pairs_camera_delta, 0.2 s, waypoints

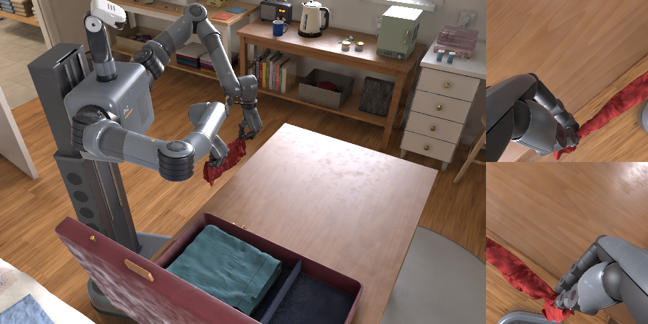R -109 -8 1534, -29 54 79, 80 58 -10, 0, tips 15 37 125, 24 51 125, 6 50 126, -13 47 121. L -1 -106 1662, -42 53 74, -70 -71 11, 0, tips 16 -38 125, 24 -51 125, 6 -50 125, -13 -47 121. Base. Camera 1054, -2 -79 -62

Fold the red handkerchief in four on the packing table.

R: position x=+0 y=+24 z=+18 rotation rx=+0.1 ry=+0.3 rz=+0.3 grip=+1 thumb thumb_x=+4 thumb_y=+27 thumb_z=-10 index index_x=-1 index_y=-11 index_z=-5 middle middle_x=+0 middle_y=-9 middle_z=-4 ring ring_x=+0 ring_y=+0 ring_z=+0 | L: position x=+0 y=+23 z=+18 rotation rx=+0.0 ry=+0.1 rz=+0.1 grip=+1 thumb thumb_x=+3 thumb_y=-23 thumb_z=-9 index index_x=-1 index_y=+14 index_z=-5 middle middle_x=+0 middle_y=+5 middle_z=-3 ring ring_x=+0 ring_y=+0 ring_z=+0
